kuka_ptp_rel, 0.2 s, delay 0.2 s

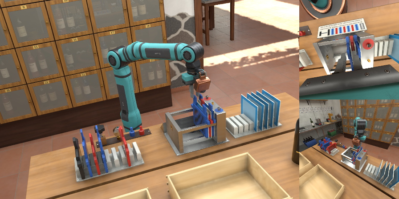R joints -43 -8 91 0 97 28, 427 347 1119, 0 0 -100, -26 97 0, 20. Base. Camera 1771 101 1829, -89 1 -46, 7 99 -12

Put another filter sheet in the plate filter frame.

PTP_REL {A1 -2.08, A2 2.22, A3 -2.26, A4 0.00, A5 -0.10, A6 -16.40}
